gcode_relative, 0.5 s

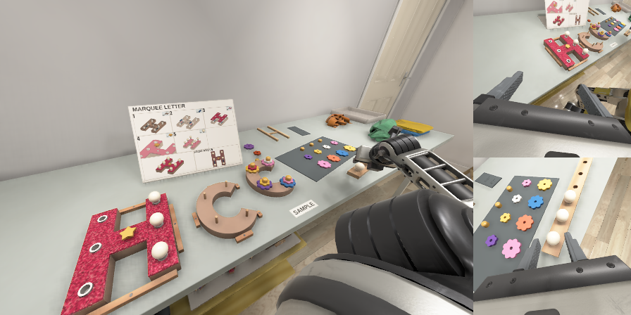R 127 -770 72, 26 -70 -66, -94 -35 0, 48. L 348 326 221, 41 -72 -56, -87 -50 0, 110. Base. Head -44 32. Camera 104 -62 405, 61 -59 -52, -70 -72 0

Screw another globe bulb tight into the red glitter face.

T1 G91 G1 X6.1 Y-15.2 Z-28.6
